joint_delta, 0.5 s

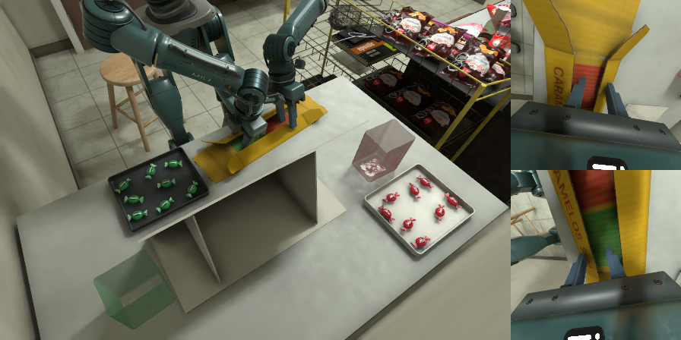R joints 79 13 -108 62 100 -78 -46, 482 -80 20, -25 -2 -97, 96 7 -26, 36. L joints 61 21 -83 86 -132 78 161, 508 63 21, 28 1 -96, 96 7 28, 36. Torso joints 427. Base. Camera 971 -383 652, -48 35 -81, 58 82 1

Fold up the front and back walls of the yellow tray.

R494505503507505490505518 L499495497484492491496517 B500500500
